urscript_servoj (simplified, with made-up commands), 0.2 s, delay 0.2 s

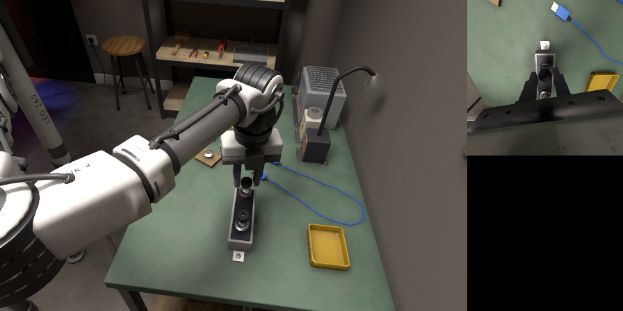R joints 36 94 -87 109 95 -91 136, 689 153 961, 0 1 -100, 89 46 0, 31. Torso joints 664. Base. Camera 782 -235 1408, -22 69 -69, 94 35 4
servoj([0.6287, 1.6408, -1.5168, 1.9015, 1.6566, -1.5941, 2.3687])
rq_move(184)
set_torso([0.664])
set_base([0.000, 0.000, 0.0000])

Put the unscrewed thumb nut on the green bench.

servoj([0.6293, 1.6349, -1.5024, 1.9020, 1.6559, -1.6081, 1.6861])
rq_move(226)
set_torso([0.661])
